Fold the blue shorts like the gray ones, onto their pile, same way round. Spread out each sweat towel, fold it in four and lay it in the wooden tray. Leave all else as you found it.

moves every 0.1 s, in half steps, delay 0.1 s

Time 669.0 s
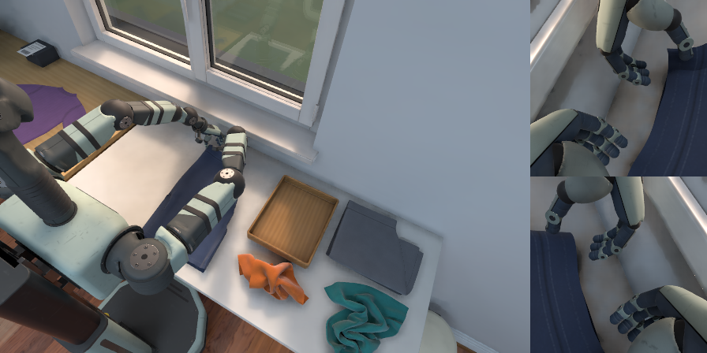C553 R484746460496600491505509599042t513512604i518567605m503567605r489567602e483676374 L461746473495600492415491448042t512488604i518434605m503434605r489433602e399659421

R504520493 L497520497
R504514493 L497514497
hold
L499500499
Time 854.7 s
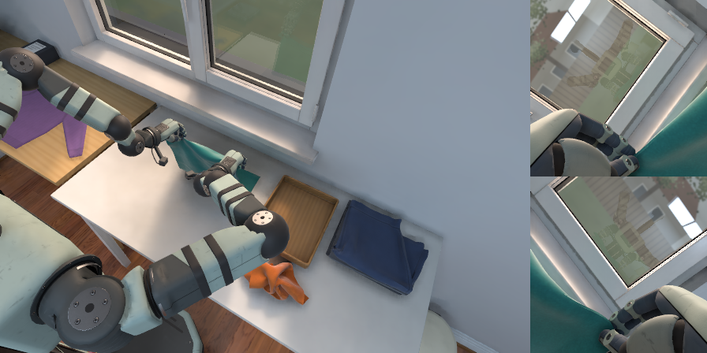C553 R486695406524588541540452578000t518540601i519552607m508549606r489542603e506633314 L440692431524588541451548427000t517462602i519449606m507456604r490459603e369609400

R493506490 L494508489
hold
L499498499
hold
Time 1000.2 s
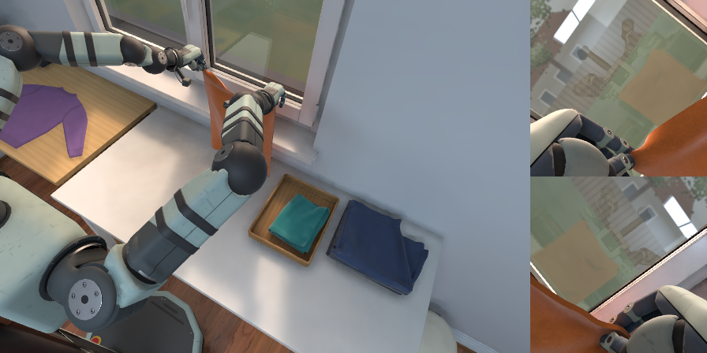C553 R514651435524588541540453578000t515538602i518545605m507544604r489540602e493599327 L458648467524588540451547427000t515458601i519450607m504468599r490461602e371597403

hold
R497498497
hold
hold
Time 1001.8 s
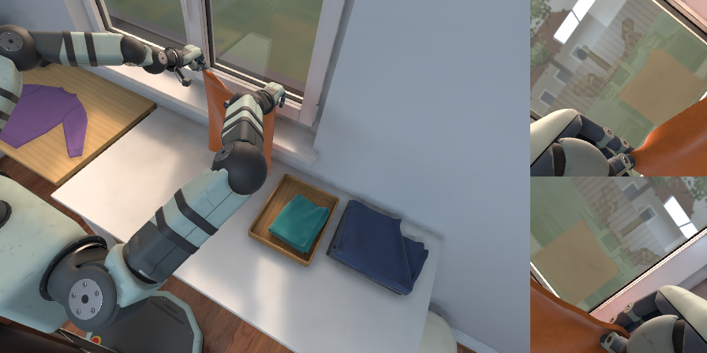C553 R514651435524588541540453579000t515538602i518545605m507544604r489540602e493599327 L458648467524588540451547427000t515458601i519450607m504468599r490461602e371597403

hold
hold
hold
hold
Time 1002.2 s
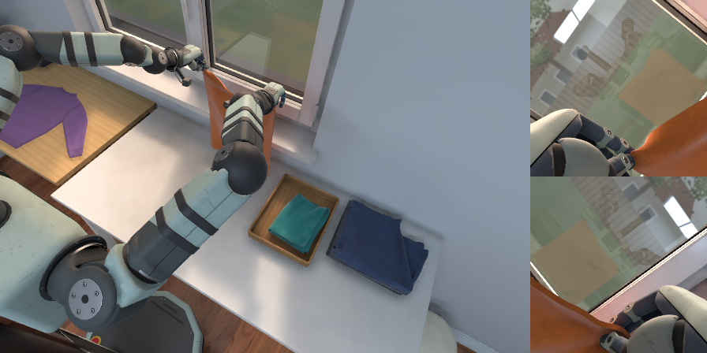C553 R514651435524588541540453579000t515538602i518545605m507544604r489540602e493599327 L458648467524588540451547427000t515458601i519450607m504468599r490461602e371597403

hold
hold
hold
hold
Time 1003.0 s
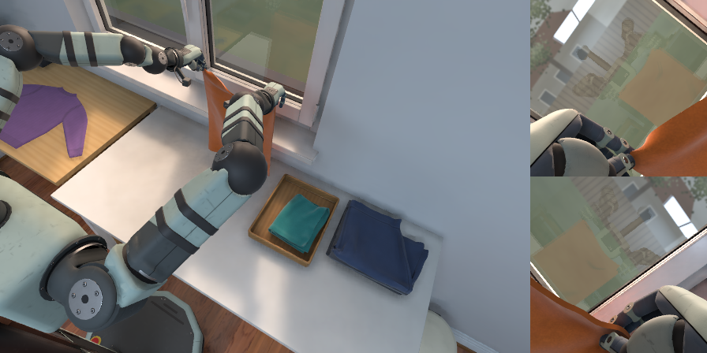C553 R514651435524588541540453579000t515538602i518545605m507544604r489540602e493599327 L458648467524588540451547427000t515458601i519450607m504468599r490461602e371597403

hold
hold
hold
hold
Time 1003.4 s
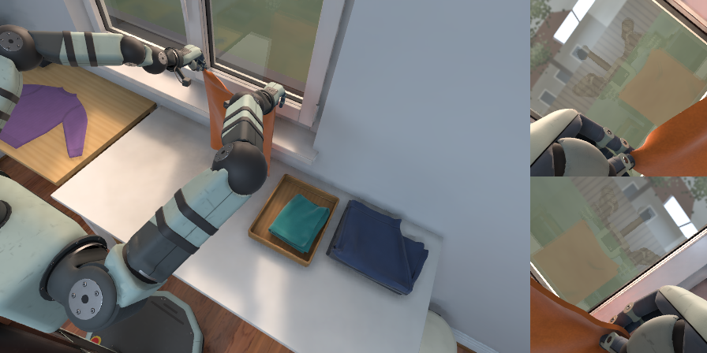C553 R514651435524588541540453579000t515538602i518545605m507544604r489540602e493599327 L458648467524588540451547427000t515458601i519450607m504468599r490461602e371597403

hold
hold
hold
hold
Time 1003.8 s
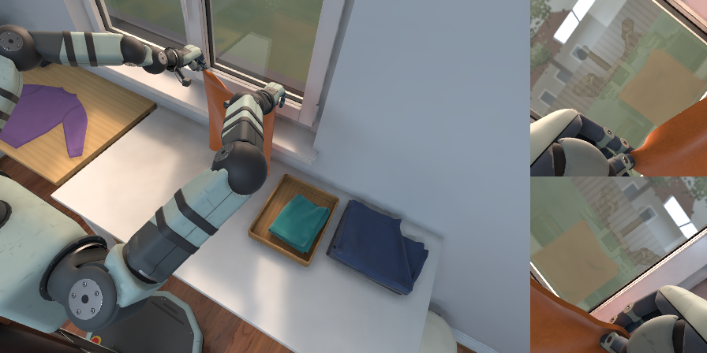C553 R514651435524588541540453579000t515538602i518545605m507544604r489540602e493599327 L458648467524588540451547427000t515458601i519450607m504468599r490461602e371597403

hold
hold
hold
Le499518510
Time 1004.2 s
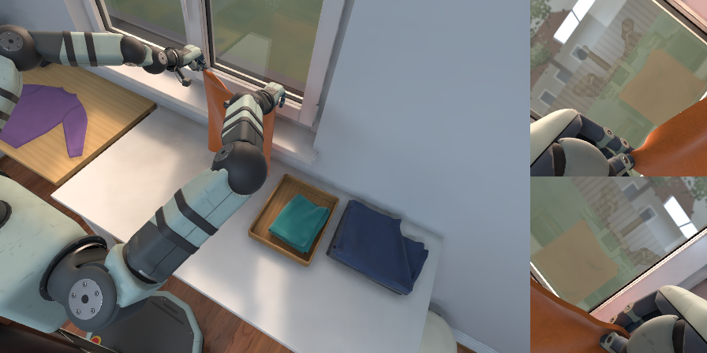C553 R514651435524588541540453579000t515538602i518545605m507544604r489540602e493599327 L458648467524588540451547427000t515458601i519450607m504468599r490461602e371597403

Le492532520
L497500497e490540524
Le490542524
Le492544523
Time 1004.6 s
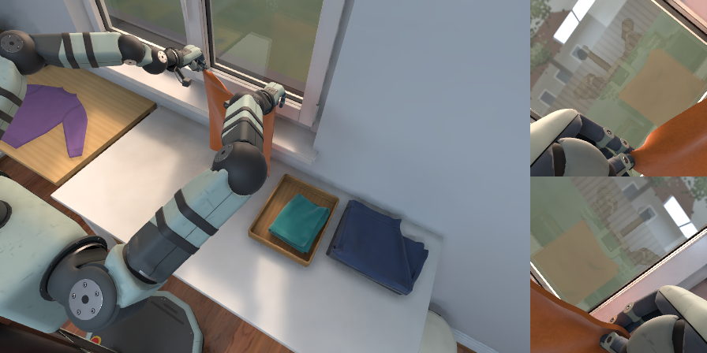C553 R514651435524588541540453579000t515538602i518545605m507544604r489540602e493599327 L458648467524588540451547427000t515458601i519450607m504468599r490461602e369602406

Le494544520
L497500497500502500500e496546518
L499500496e499544516
Le503546514
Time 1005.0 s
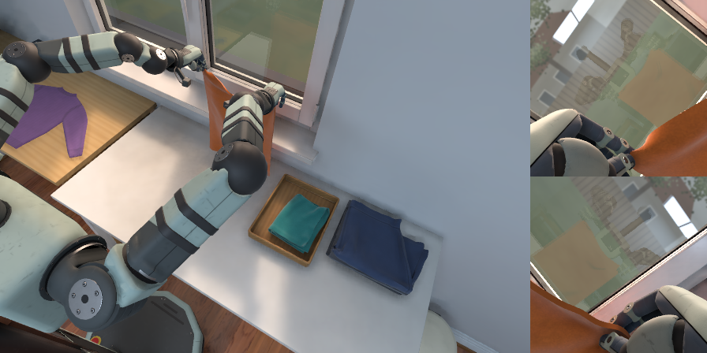C553 R514651435524588541540453579000t515538602i518545605m507544604r489540602e493599327 L458648467524588540451547427000t515458601i519450607m504468599r490461602e366611410

Le503546511
R500506497 L497508497500500500500
R500516497 L497518497
R499528496 L497528497
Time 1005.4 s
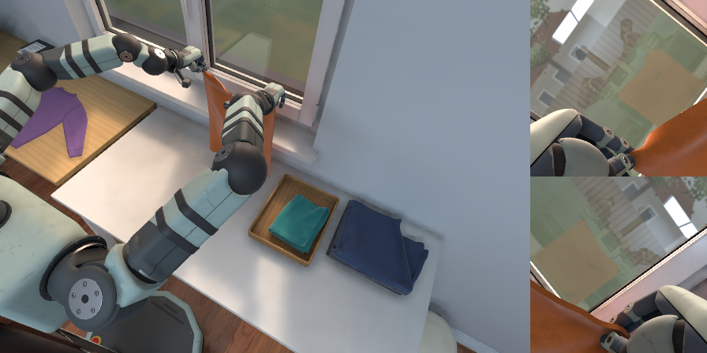C553 R514652435524588541540453578000t515538602i518545605m507544604r489540602e493599327 L458649467524588540451547427000t515458601i519450607m504468599r490461602e366619412

R496536493 L496536493
R490540482 L487538482500500500500
R482538467 L479538467
R476534459497500500500 L475536458499500501500
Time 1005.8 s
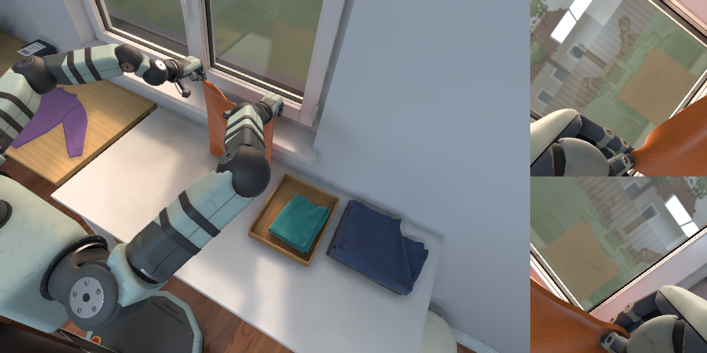C553 R513661433524588541540453579000t515538602i518545605m507544604r489540602e494602327 L456657465524588540451547427000t515458601i519450607m504468599r490461602e364622413

R475530458496500501500 L473534453497500503500
R475530458496500501500e514508486 L475534455496500501500e482522504
R476532462496500501500 L476536459496500501500e483526506
R476536462496500501500 L476538459497500503500
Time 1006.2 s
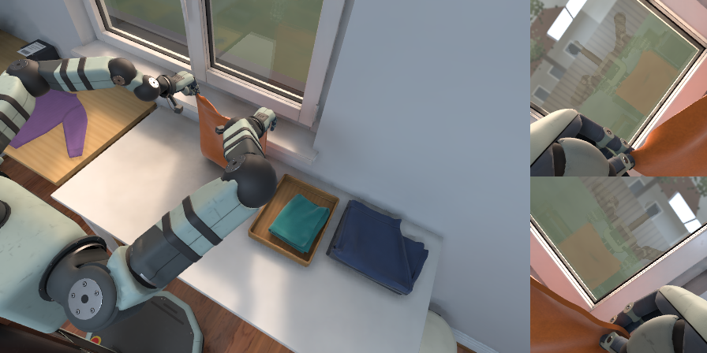C553 R508668424523589538541455580000t515538602i518545605m507544604r489540602e497602323 L451665456523589538451545426000t515458601i519450607m504468599r490461602e358626415

R476536462497500503500 L476536459497500503500
R477536460497500503500 L476538459496500501500
R477536460496500501500 L476538459494500503500
R477536460494500503500 L475538460
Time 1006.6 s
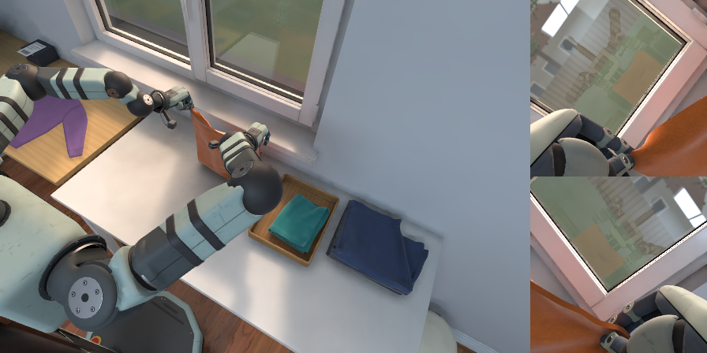C553 R504676416522591536542458581000t515538602i518545605m507544604r489540602e500603321 L446673448522591536450542424000t515458601i519450607m504468599r490461602e355629415

R477538463 L477538460497500503500
R477538463496500501500 L477538460497500503500
R477540463496500501500 L477538460496500501500
R477538463496500501500 L477540460494500503500e496528501
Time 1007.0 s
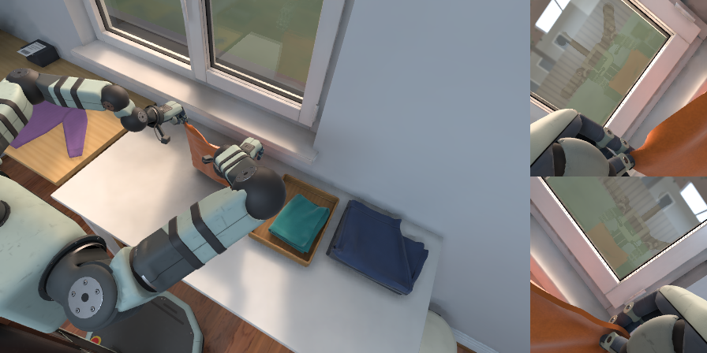C553 R499684408520592533542461582000t516538602i518545605m507544604r489540602e501605320 L441682439520592534449539423000t515457601i519450608m504468599r490461602e353633416

R476538462497500503500 L476540462
R476540462497500503500 L476540462497500503500
R479540462496500501500e510524499 L477538460496500501500
R480538463496498501500e508524500 L479538462496500501500
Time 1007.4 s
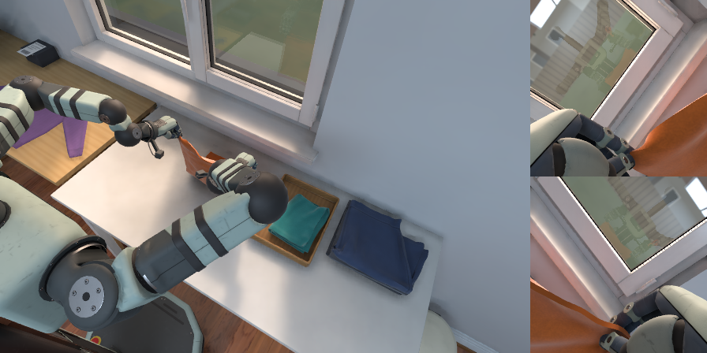C553 R494693400518593531543464583000t516539602i518545605m507544604r489540602e502608320 L436691432518593531448536422000t515457601i519450608m504468599r490461602e352638416

R477538463496498501500e507522501 L477540460497500503500
R476538462497500503500e504520507 L477540460497500503500
R476540462497500503500e504522507 L477540460497500503500
R477538463496500501500 L477538460497500503500
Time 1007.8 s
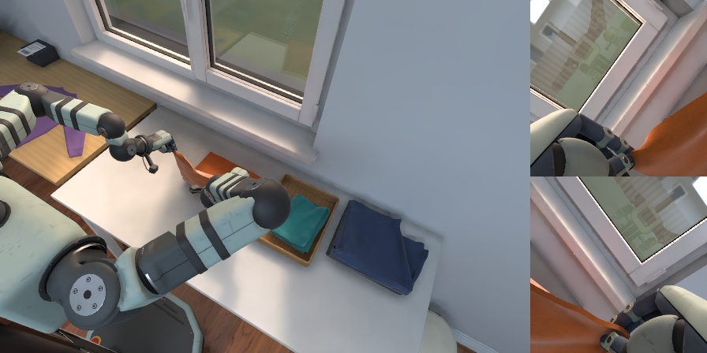C553 R490702392517594529543467584000t516539602i518545605m507544604r489540602e504613319 L432700424517594529448533421000t515457601i519450608m504468599r490461602e351643415

R479540462 L477538460
R479540462497500500500 L477540460496500501500e497532494
R477538463497500503500 L477540460e492540492
R476538465 L477540460497500503500e493544490
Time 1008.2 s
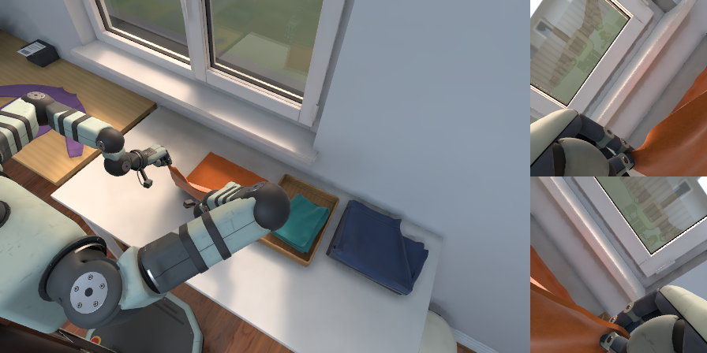C553 R485711384516595526544469585000t516539602i518545605m507544604r489540602e505618321 L427709416516595526447530421000t515457601i519450608m504468599r490461602e352650414

R476538465496500501500 L477538460e493540490
R477540463 L477538460497500500500e492528492
R479540462499500501500 L477540460496500501500e497518494
R479538462499500501500 L479540462e503508497
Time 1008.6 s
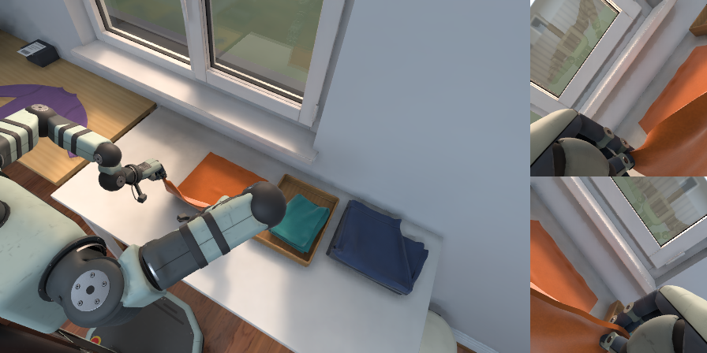C553 R481720377515596524544472585000t516539602i518545605m507544604r489540602e504622325 L422718408515596524447528420000t515457601i519450608m504468599r490461602e350659411

R479538465 L477538460e513502499
R479540465499500501500 L477538460499500501500e517504500
R477540463499500501500 L479540462e523506497
R479540462497498500500 L479540462497500500500e527508496
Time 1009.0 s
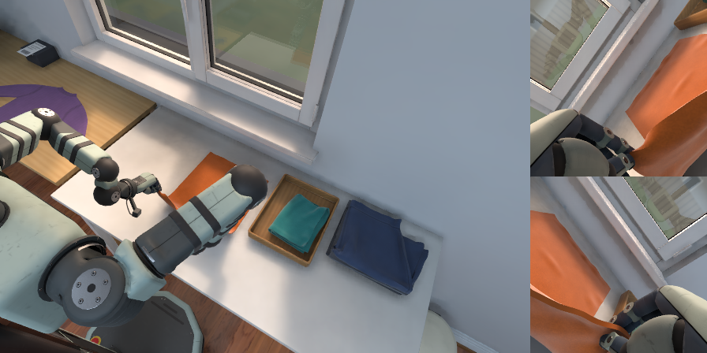C553 R476728369514596523545473585000t516539602i518545605m507544604r489540602e495625337 L418727400514596523447527420000t515457601i519450608m504468599r490461602e351661410

R479540462497500500500 L479538462497500500500e525512494
R479540462497500500500 L479540462497500503500e524516493
R480540463499500501500 L479542462e527518490
R480540463497500503500 L479542462499500501500e528518489
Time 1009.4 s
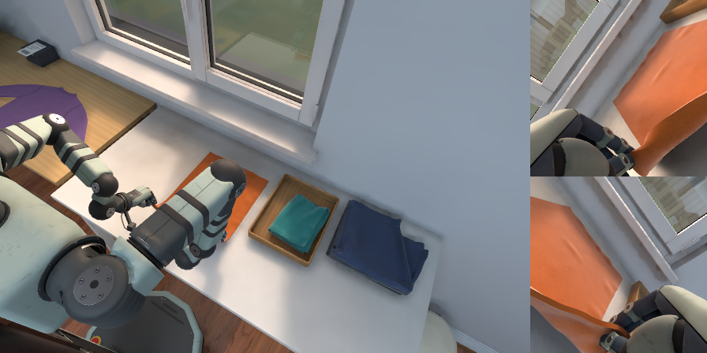C553 R472737362513597521544475586000t516539602i518545605m507544604r489540602e484634347 L413736392513597521447525419000t515457601i519450608m504468599r490461602e356664409

R480538463496500501500 L477540463496500501500e527520487
R482536467496500501500 L480538466e524520487
R483534469 L483534469497500503500
R487526476497500500500 L486528475
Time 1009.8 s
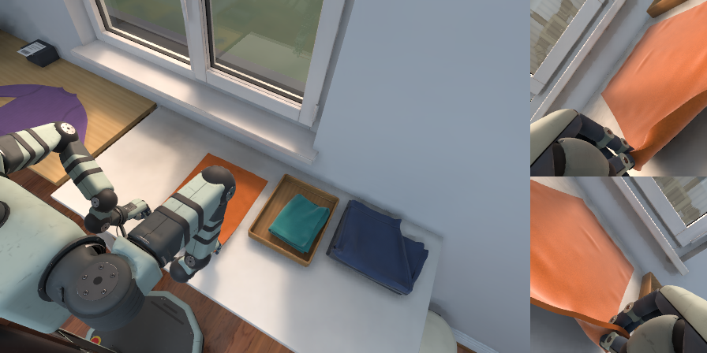C553 R467746355511598519545478587000t516539602i518545605m507544604r489540602e479644350 L409745385512597519446522419000t515457601i519450608m504468599r490461602e361668406

R490518482 L489520480
R494512489499500501500 L493512487t505468476
R497504494
hold
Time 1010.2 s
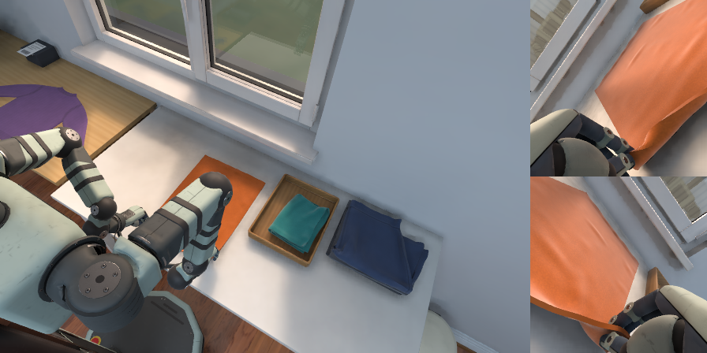C553 R466749352511598518545479587000t516539602i518545605m507544604r489540602e477649350 L407749381511598518446521418000t515457601i519449608m504468599r490461602e363672404

L499498499i496535482
hold
Rt503528482i498479489m498491495r500502500 Lt503474482i496531485m500498501r500499500
R499500499t500514493i499488495m498495497r500504500 L499500496t501487494i498521492m500494504r500497500
R497502494t497495501i499502499m498503500r500508500 L497502494497500500500t498507502i499507497m499488505r500493499
R494502489497500503500t497491503i499504500m497504501r500506500 L496502490496502501500t497511503i497504498m500490505r500495500
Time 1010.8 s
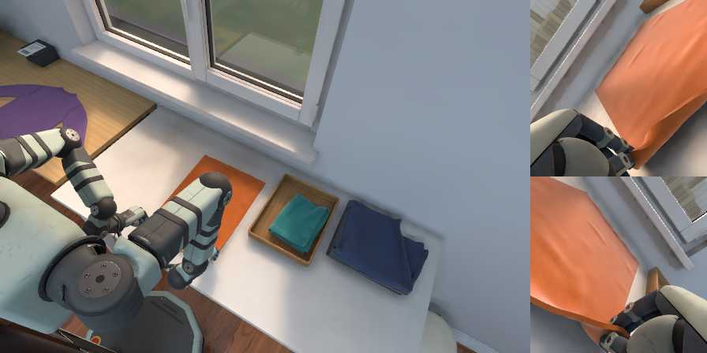C553 R466749351511598518545479587000t516538602i519546605m506544604r489541602e476649350 L407750381511598518446521418000t515457602i520449608m504466600r490461602e363672403

R490500484t496489503m498506501r500507500 L493500487497502503500t497512503i494504497m499490503r500494500
R490496482496500501500i499501500m498504501r500503500 L490498484497500503500t499513503i496505497m499494503r500497500
R490490484496500501500t499494500i500503500m499505500r500505500 L490490484494498503500t499513502i498504497m499492502r500495500
R494480492496500501500t500499500i500502500m500501500r500502500 L496480490i499502498m500497501r500498500
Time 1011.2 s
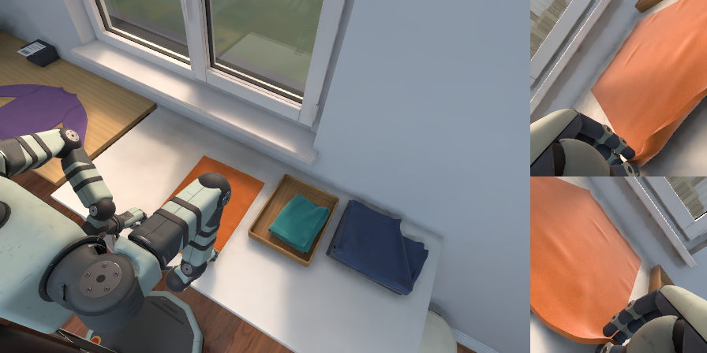C553 R464750349509598516545482587009t512528605i518550605m503550605r489549602e476650350 L406750379509598516445518418002t512468605i518452605m503455605r490454602e362673403

R500466503494502503500t500499500i500503500m501502500r500504500 L504468501496498501500t500506500i499498499m500495500r500496500
R507454516496504504500t500496500i500505500m501505500r500506500 L516452513494498503500i500493500m500493500r500494500
R507462516t500492500i500508500m500508500r500509500 L514460514496498501500t501504500i501489502m500490500r500491500
R501482507t500489500i500510500m500511500r500511500 Lt501506500i501488502m500489500r500490500
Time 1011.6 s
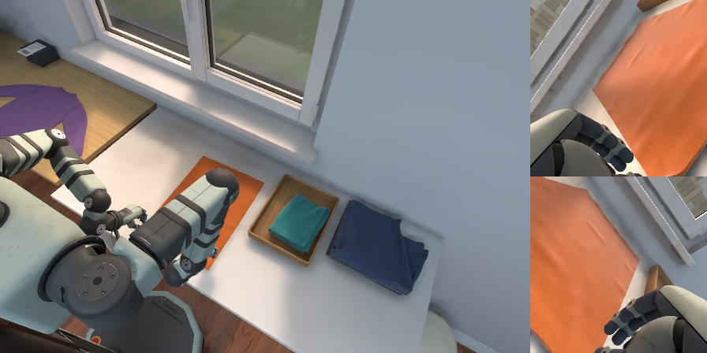C553 R464743349508599512547486587015t512526605i517553605m504553605r489553602e482642348 L407743379507599512447514417013t512476605i516451604m503450605r490450602e350674404

Rt500488500i500511500m500511500r500511500 Lt501509499i501488501m500489500r500489500
Rt500491500i500509500m500509500r500509500 L500498497t500510499i501488500m500489500r500488500
hold
Lt500505500
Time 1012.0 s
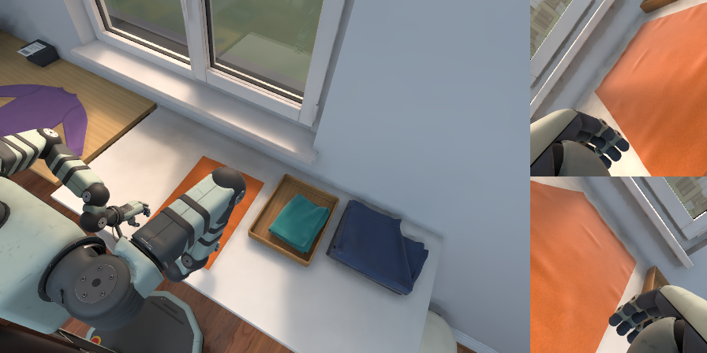C553 R464741351507599512547486587039t512514605i518565605m503565605r489566602e484640347 L407741380507599511447514416035t513484605i518437605m503437605r490437602e348674404

Li500499500
L499498499
R501500496
hold
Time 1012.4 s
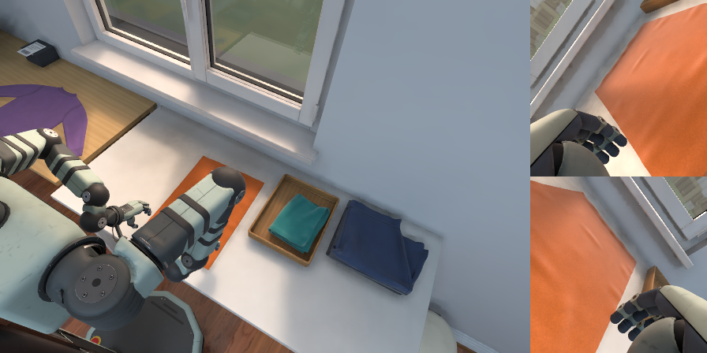C553 R464741351507599512547486587044t512511605i518568605m503568605r489568602e484640347 L407741380508599511447514416044t513489604i518432605m503432605r490432602e348674404

hold
R511490517496500501500i500499500m500499500r500499500 L520490517499496501500i500499500
R525484540494500503500i500501500m500501500r501500500 L540482537496494504500t500501500i500498500m500498500r500499500
R540482554496500504500t501497500i500503500m500503500r500503500e616492364 L551482548494494503500t500502500i500497500m500497500r500498500
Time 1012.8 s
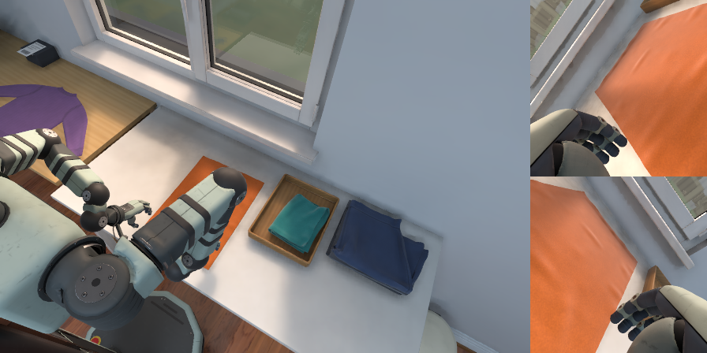C553 R465740352507599510547488587044t512511605i518568605m503568605r489568602e489639343 L409740382507599511448513416045t513490604i518432605m503432605r490432602e346675403

R545484559496500504500t501499500i500501500m500501500r500501500e578502385 L555484552494494503500t500501500i500499500m500498500
R547488561496500504500t500497500i500503500m500503500r500503500e540502429 L551488557494494503500t500502500i500498500m500498500r500497500
R542494562494500503500 L541496561493496501500t500502500r500498500
R537498562494500503500 L538498564494498500500
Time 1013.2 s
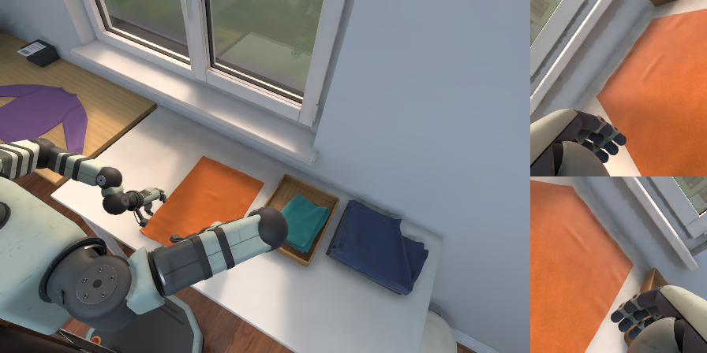C553 R474737364504600507547492588047t513510605i518569605m503569605r489570602e507639320 L420737393503600507451508413048t513491604i518430605m503430605r490430602e344680399

R535502561494500503500 L537502562496498501500
R535508561496500501500 L537506559497498503500
R537512559496500501500 L535510558497500503500
R535516558496500504500e484512524 L534516559496500501500e525478511
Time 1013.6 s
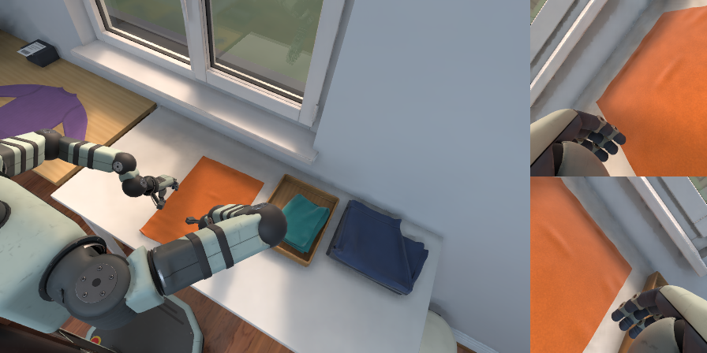C553 R483738378502600503548496588051t512508605i518571605m503571605r490571602e506637323 L428738407502600503452503412051t513492605i518429605m503429605r490428602e351674404

R531518557497500503500e484518524 L531518557496500501500e527486504
R518512535497500500500 L518510535
L507502513
hold
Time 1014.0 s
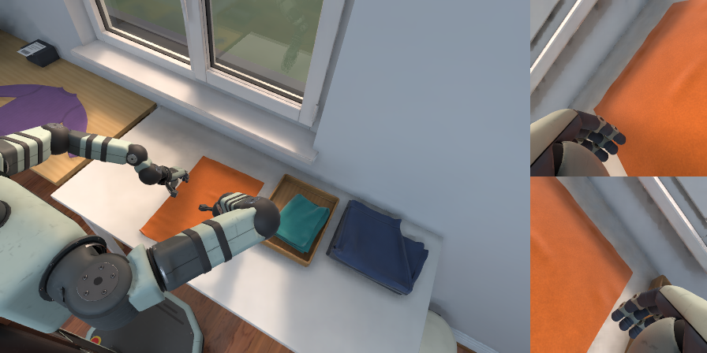C553 R489742389500600500548500588051t512508605i518571605m503571605r490571602e503640327 L435742418500600500452500412051t513492605i518429605m503429605r490428602e356670405

hold
hold
hold
R500500500
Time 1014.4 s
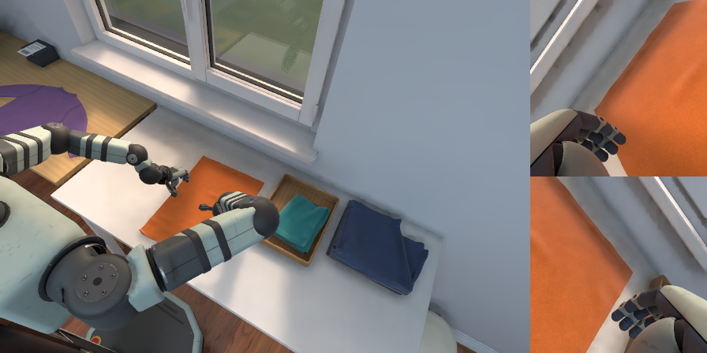C553 R489742389500600500548500588051t512508605i518571605m503571605r490571602e502640327 L435742418500600500452501412051t513492605i518429605m503429605r490428602e356670405

L499500499
R499498499
hold
hold
R492510500 L492510497
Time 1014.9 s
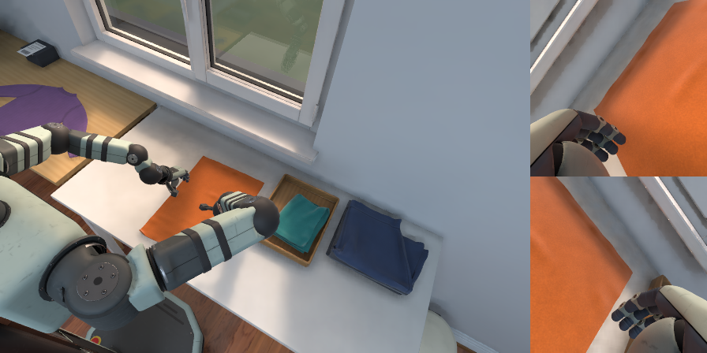C553 R489742389500600500548500588051t512508605i518571605m503571605r490571602e502640327 L435742418500600500452501412051t513492605i518429605m503429605r490428602e356670405

R484520501 L483520497
R483526500 L480526497
R487524501500498500500 L484526496500498500500
R490526499 L490526496
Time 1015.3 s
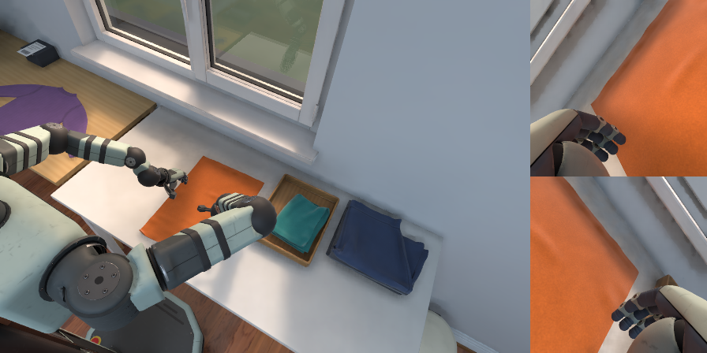C553 R487746390500600500548500588051t512508605i518571605m503571605r490571602e501643329 L433746418500600500452500412051t513492605i518429605m503429605r490428602e355670405

R496526499 L494526497
R497528497 L499526499
R499526499 L499524499
R499516499 L499516499
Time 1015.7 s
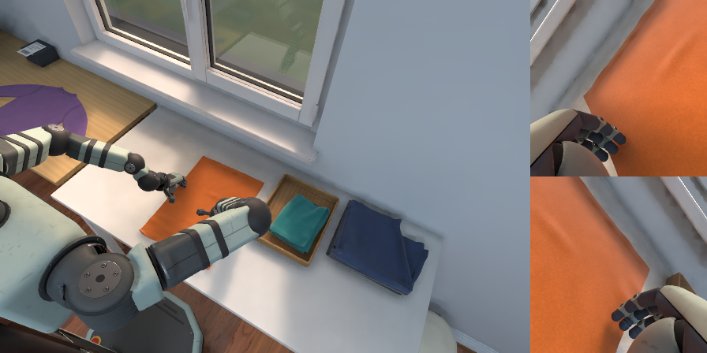C553 R486752390500600500547500588051t512508605i518571605m503571605r490571602e499647331 L431752418500600500453500412051t513492605i518429605m503429605r490428602e355671405

hold
hold
Ri500498500m500498500r500498500 Lt501498500i500502500m501501500r500502500
Ri500499500m500499500r500497500 Lt501494500i500503500r500505500
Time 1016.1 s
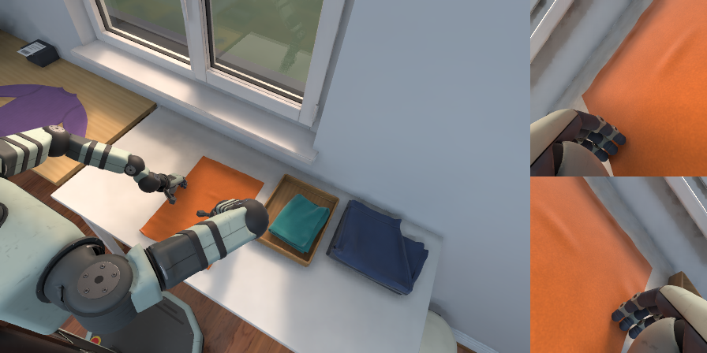C553 R486753390500600500547500588051t512508605i517571605m503571605r490571602e498648332 L432753418501600501453501412051t512493604i518429605m503430605r490428602e356672405

Rt501515499i500492500m500496500r500494500 Lt501482499i500510500m501505500r500507500
Rt503530494i500483498m500492499 Lt502470494i499516498m500508499
Rt504543486i500475495m500487498 Lt503463489i499521496m500511498r500504500
Rt504537484i499476493m500485497r500495500 Lt504469489i499520495m500513498r500506500
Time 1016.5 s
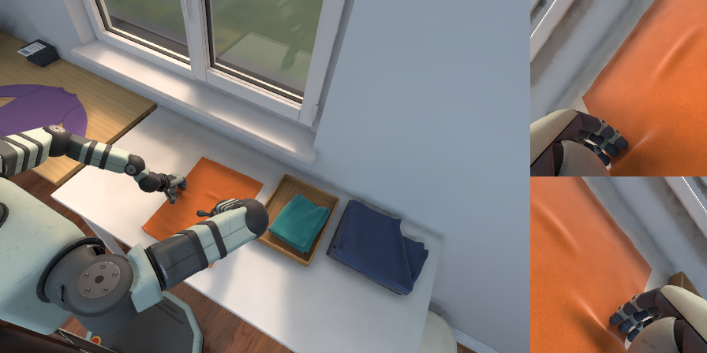C553 R486753390500600500547500588027t513524603i517561605m503565604r490566602e498648332 L432753418501600501453501412025t513475602i517439604m503435604r490435602e356672405

Rt502517492i500485495m500488498r500492500 Lt501488496i500512497r500508500
Rt500503500i500492499m500493500r500490500 Lt500502502i500505500m500504501r500509500
Rt500500501i500493499m500497500r500493500 Lt499505502i501504500r500505500
Rt499492504i500500501m500501501r500499500 Lt499511504i501499501m500498502r500499500
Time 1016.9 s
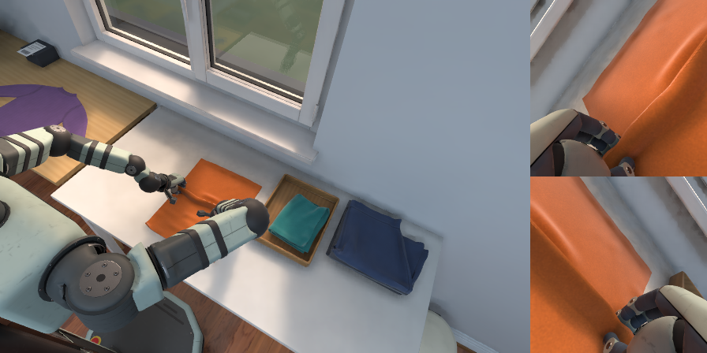C553 R486753390500600500547500588002t515539599i518553603m503555603r490557602e498648332 L432753418501600501453501412004t514462599i517446603m504445603r490444602e356672405

Rt498482505i500507501m500506501r500505500 Lt499517505i501493502m500494502r500494500
Rt498480505i500510502m500507502r500507500 Lt499518504i500491502m500493502r500493500
Rt499481503i500511502m500508502 Lt499516503i500490502m500492502
Rt500484502i500510502m500507502 Lt499514502i500490502m500493502
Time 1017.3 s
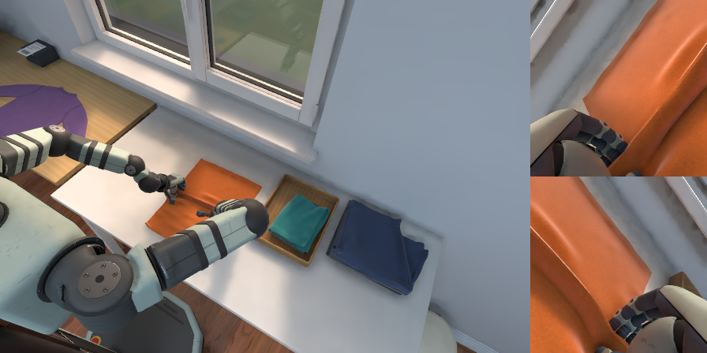C553 R485753390500600500547500588022t513524604i517557605m503559604r490561602e498648332 L432753418501600501453501412022t513477603i517443605m504441604r490439602e356672405

Rt500488501i500508501 Lt499512501i500491501
Rt500491500 Lm500495501
Rt500502500i501500500m501500500r500497500 L496510499499500501500t500499500i500499500m500499500r500503500
Rt501514498i500493499m500497499r500494500 Lt501488498i500506499m500502499r500507500
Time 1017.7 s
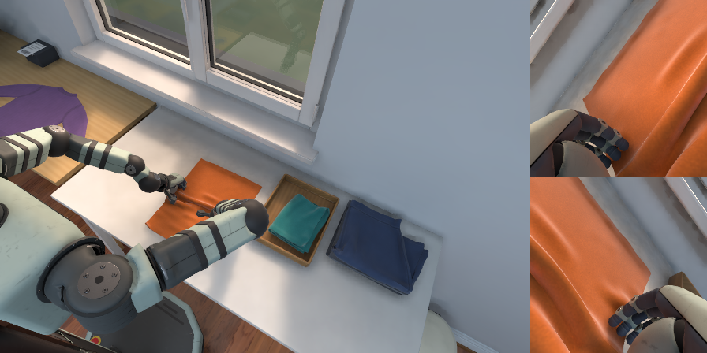C553 R485753390500600500547500588039t512512605i517563606m503563605r490563602e498648332 L432753418501600501453501412036t512486604i517437605m504437605r490437602e356672405

Rt502529493i500485496m500493498r500494500 Lt503475494i500514497m500506499
Rt504541484i499477493m500489497 Lt504462486i500522494m500510498
Rt505538479i499477491m500488496r500497500 Lt505463481i500523492m500512497
R499502496t503523487i500484494m500491498r500496500 Lt504475485i499517493m500510497r500502500
